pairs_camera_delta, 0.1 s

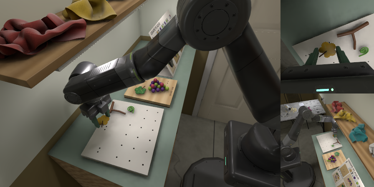R -158 108 629, 6 73 69, 55 -60 58, 52. Base. Camera 583, -6 -72 -69

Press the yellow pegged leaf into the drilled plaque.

position x=+12 y=-35 z=-2 rotation rx=+0.0 ry=+0.2 rz=+0.2 grip=-10 | base forward=+0 left=+0 turn_left=+0.0
